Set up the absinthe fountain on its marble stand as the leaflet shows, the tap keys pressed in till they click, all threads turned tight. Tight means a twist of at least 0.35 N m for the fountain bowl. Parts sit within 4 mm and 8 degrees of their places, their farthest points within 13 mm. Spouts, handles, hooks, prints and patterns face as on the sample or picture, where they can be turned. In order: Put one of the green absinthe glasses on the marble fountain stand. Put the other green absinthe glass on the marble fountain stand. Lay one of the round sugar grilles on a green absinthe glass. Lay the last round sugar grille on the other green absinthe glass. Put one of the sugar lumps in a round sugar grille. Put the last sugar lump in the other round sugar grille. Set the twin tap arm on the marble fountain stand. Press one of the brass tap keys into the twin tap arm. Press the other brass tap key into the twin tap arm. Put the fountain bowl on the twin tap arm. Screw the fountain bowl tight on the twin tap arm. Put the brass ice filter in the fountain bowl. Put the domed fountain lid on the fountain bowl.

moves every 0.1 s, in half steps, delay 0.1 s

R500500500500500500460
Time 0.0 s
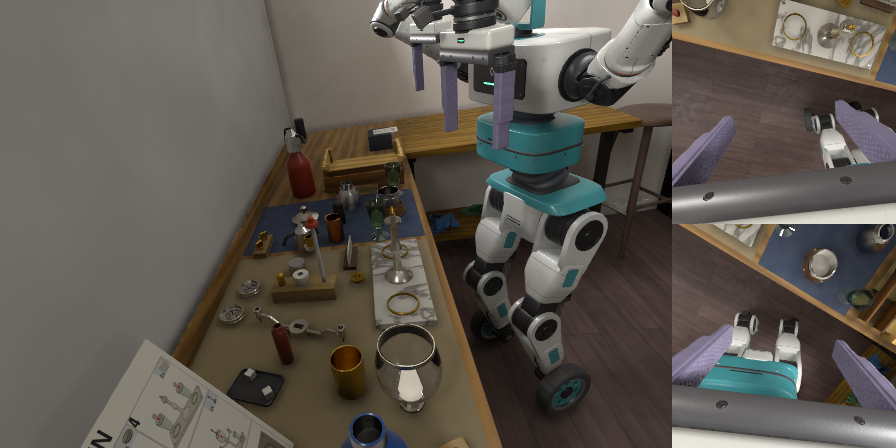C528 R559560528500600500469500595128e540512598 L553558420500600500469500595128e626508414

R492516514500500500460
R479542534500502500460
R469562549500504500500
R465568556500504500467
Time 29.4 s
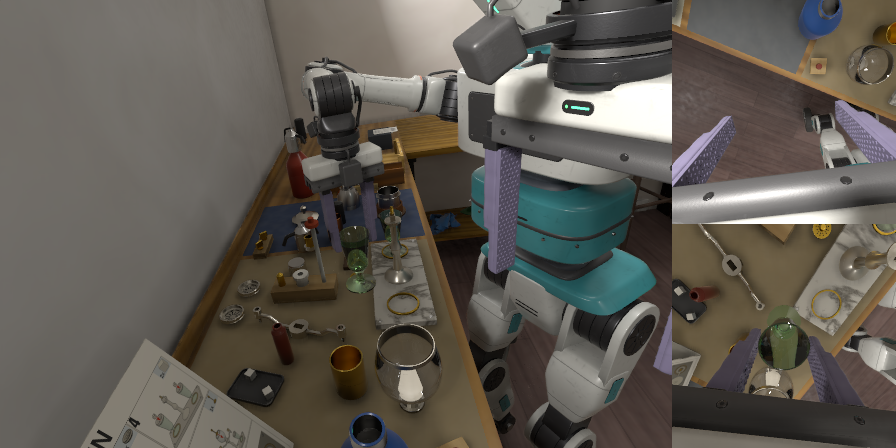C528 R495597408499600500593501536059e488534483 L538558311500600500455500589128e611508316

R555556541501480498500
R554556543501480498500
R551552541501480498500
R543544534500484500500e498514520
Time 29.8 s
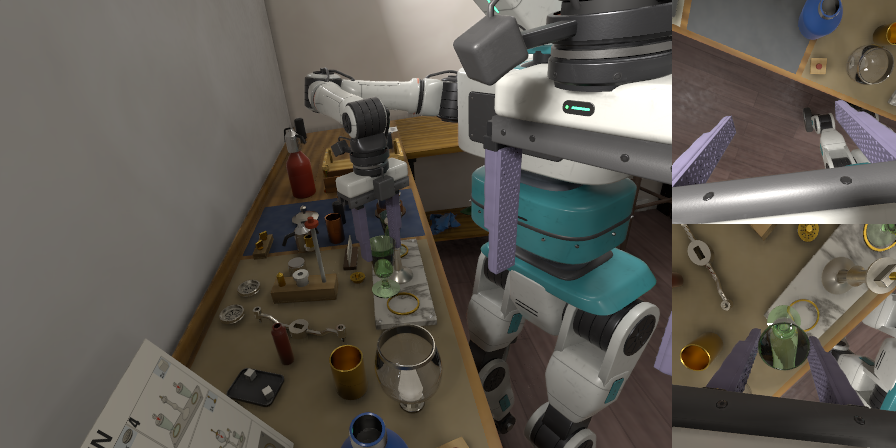C528 R508610417500600500586500551059e487541490 L538558311500600500455500589128e611508316

R526524519500490500500
R509506505
hold
hold
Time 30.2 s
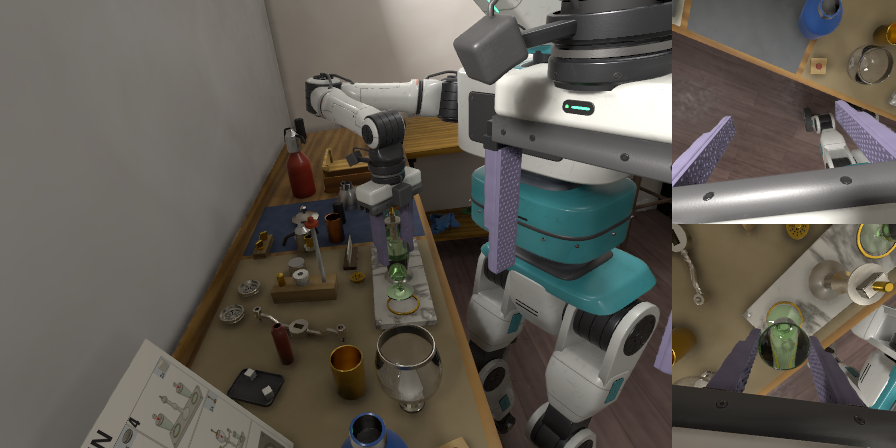C528 R514616422500600500581500558059e486543492 L538558311500600500455500589128e611508316

R503516499
R506532497
R506532497
R503526499
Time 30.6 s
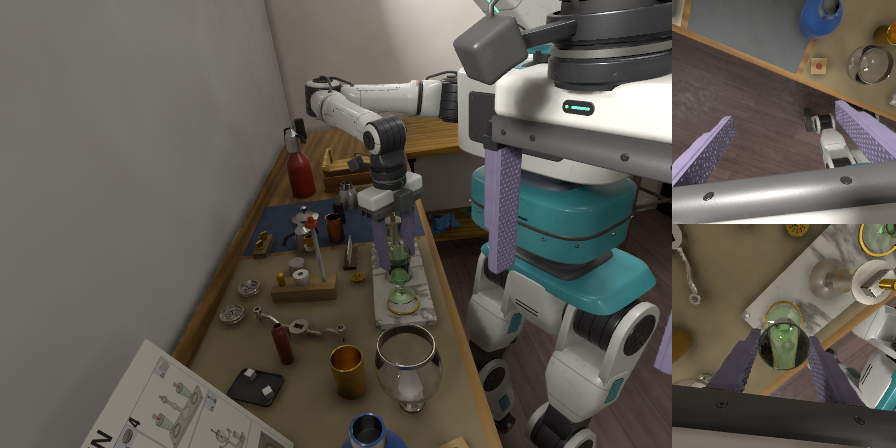C528 R514620422500600500581500558059e486545491 L538558311500600500455500589128e611508316

R500520500
R500516500
hold
hold
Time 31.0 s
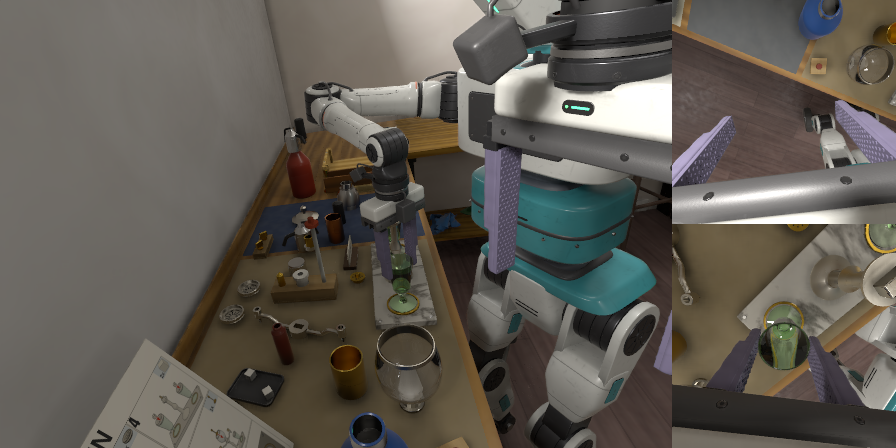C528 R515625421500600500581500558059e486547490 L538558311500600500455500589128e611508316

hold
R500502500500500500517
hold
hold
hold
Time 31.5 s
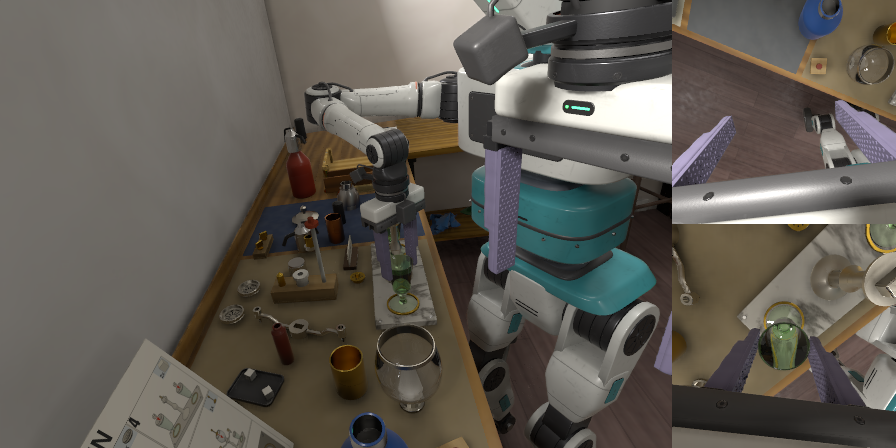C528 R515625421500600500581500558072e486547490 L538558311500600500455500589128e611508316

hold
hold
R499468502
R490438501500504500500
R455444503500512500500
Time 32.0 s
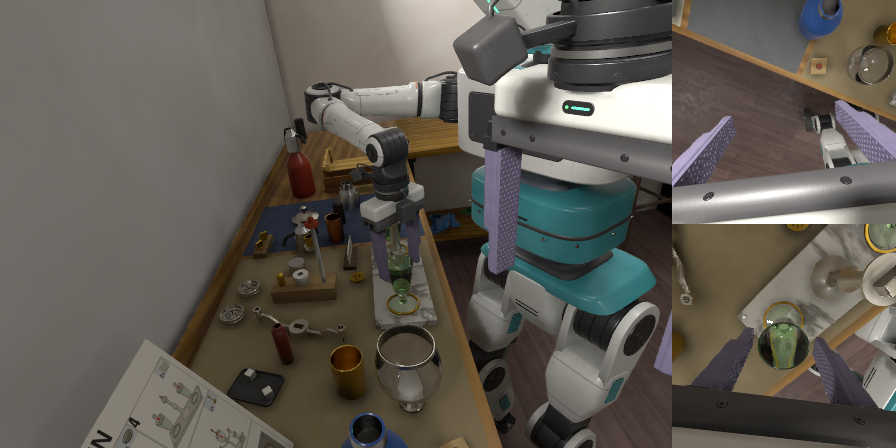C528 R515623421500600500581500558076e486546490 L538559311500600500455500589128e611508316

R421464507501522498500
R403484511501526498500e506492535
R397500510500528500506
R397506510499528502500
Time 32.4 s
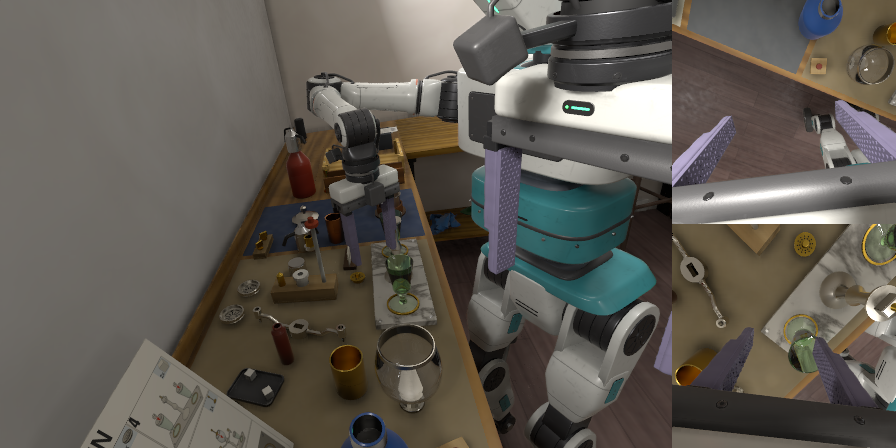C528 R500614423501600500589499546076e487543497 L538558311500600500455500589128e611508316

R398508513501528503500
R397506517502530501500
R399506523502530501500
R401508528499528502500
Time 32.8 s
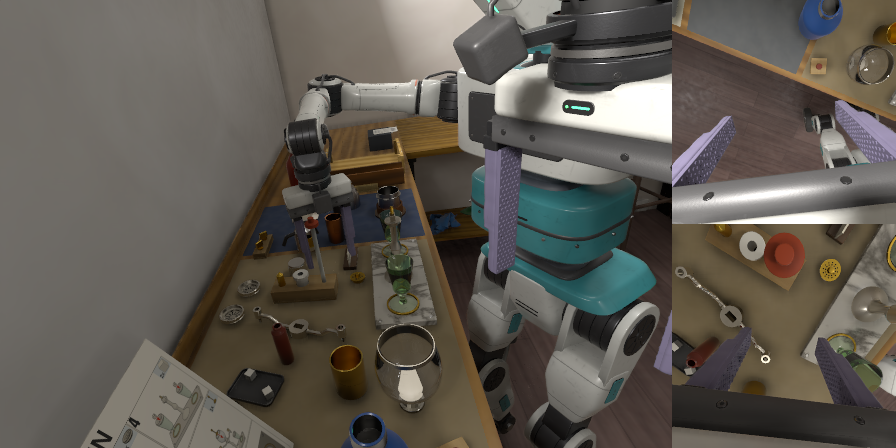C528 R477615426501600500597499525082e487545500 L538558311500600500455500589128e611508316

R402508534499528502500
R406506540501530503500
R409506546501530503500
R411508552501528503500
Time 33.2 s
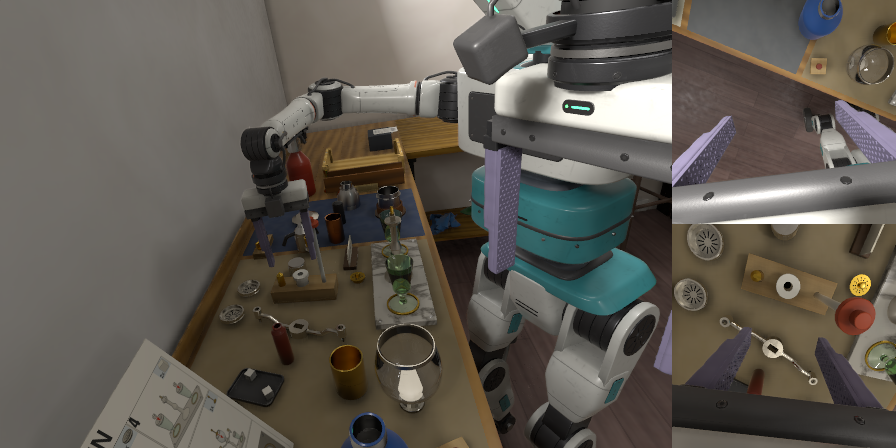C528 R455617433501600500600499502082e487547501 L538558311500600500455500589128e611508316

R413508555499528502500
R417506557499528502500
R418508560501528503500
R419516561502530501500
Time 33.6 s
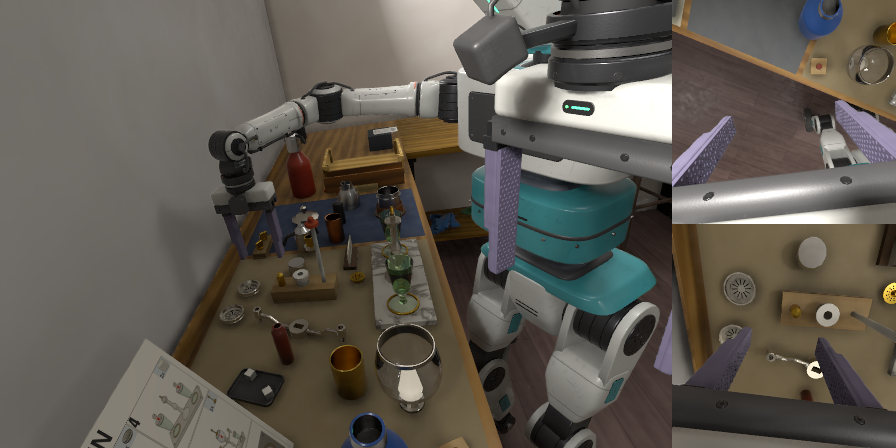C528 R435618446501600499598499480082e487549500 L538558311500600500455500589128e611508316

R424526557502532501500
R440552543501532503500
R460574528501532503500
R479580514501528503500
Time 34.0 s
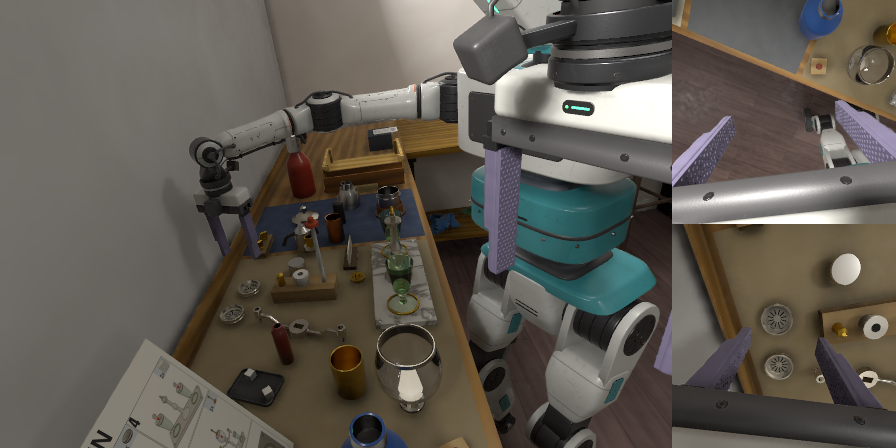C528 R420625458501600500590499457082e485554493 L538558311500600500455500589128e611508316

R493572501501522503500
R499544497501512503500
hold
R500500500500500500500
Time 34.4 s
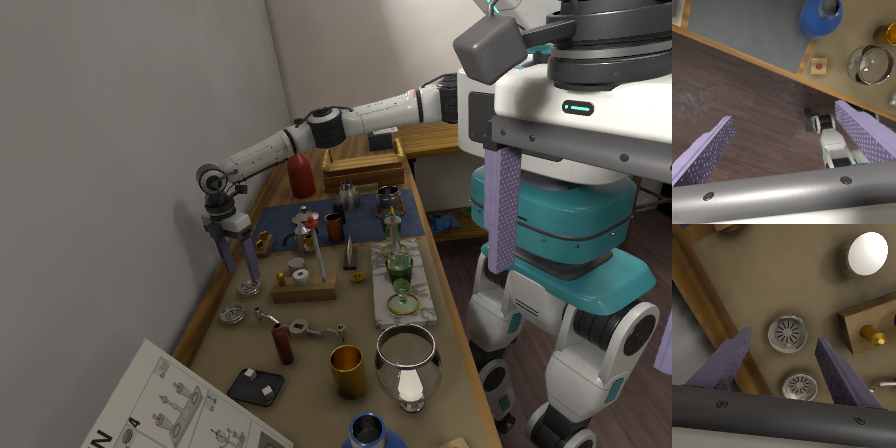C528 R417640460500600500582500443082e485561489 L538558311500600500455500589128e611508316

hold
hold
R503516495
R505532491500500500497
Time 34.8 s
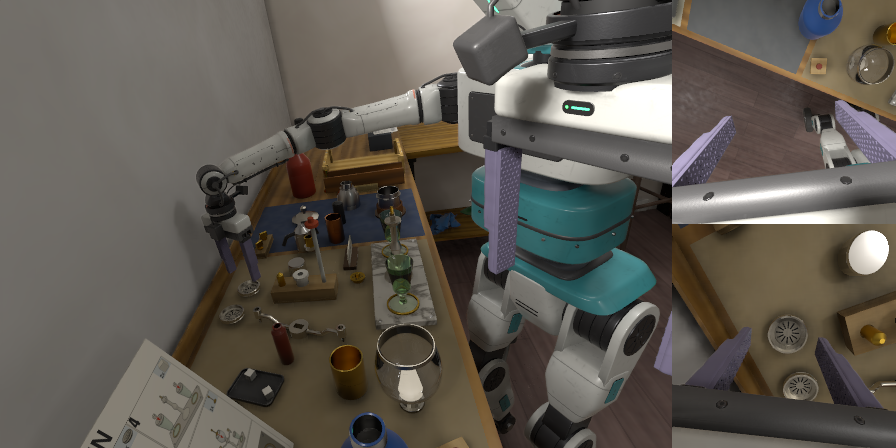C528 R417640460500600500582500443082e485561489 L538558311500600500455500589128e611508316

R505538491
R503534495
R502528496499500502497
R501522498
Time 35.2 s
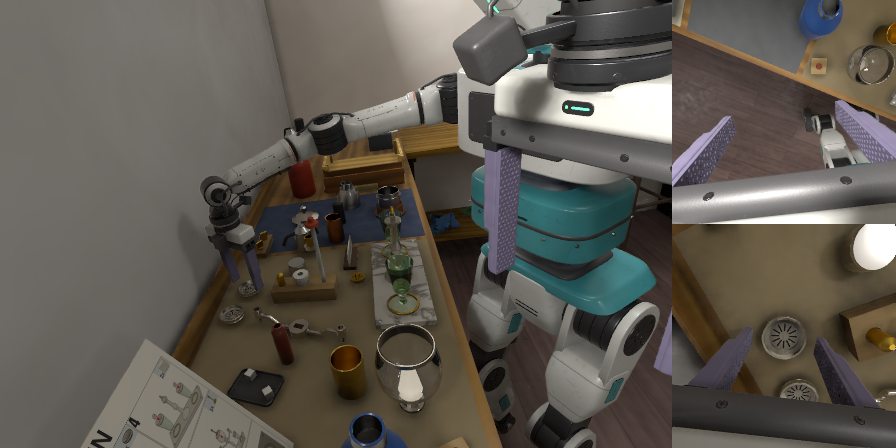C528 R418647458501600500582500442079e486565487 L538558311500600500455500589128e611508316

R500512500500500500497
R500504500
hold
R500500500500500500497
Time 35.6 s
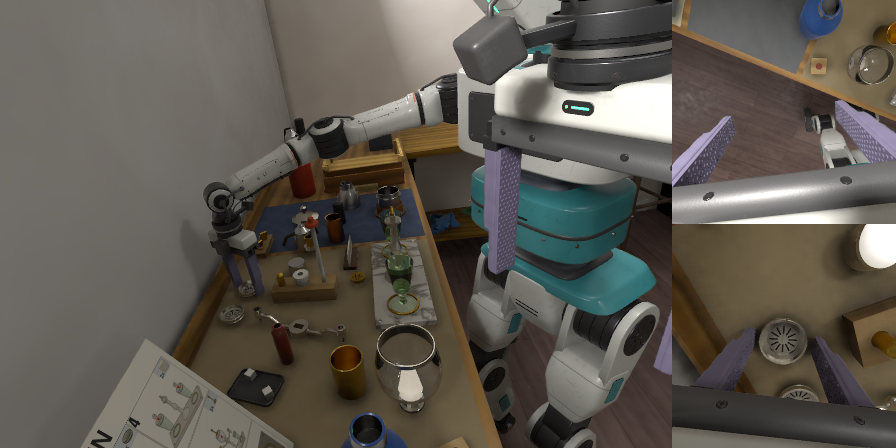C528 R418650458500600500582500442073e486567486 L538558311500600500455500589128e611508316

hold
R500500500500500500497
hold
R500500500500500500497
